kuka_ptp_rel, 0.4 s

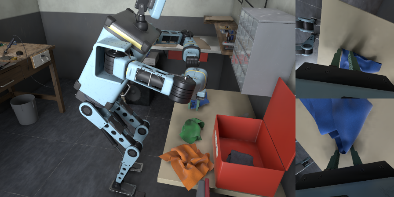R joints 112 21 -98 104 -101 79 4, 451 -38 13, 0 5 -100, 98 -18 -1, 35. L joints 115 40 -103 121 76 -76 -2, 415 143 14, 2 -4 -100, 100 9 1, 24. Torso joints 339. Base. Camera 430 -1146 672, -19 85 -49, 97 22 0

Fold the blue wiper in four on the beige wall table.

R: PTP_REL {A1 0.04, A2 -0.11, A3 0.10, A4 -0.29, A5 0.51, A6 0.27, A7 -0.25}
R: GRIP(0.0)
L: PTP_REL {A1 0.00, A2 0.03, A3 0.05, A4 -0.02, A5 0.17, A6 0.01, A7 -0.09}
L: GRIP(0.0)
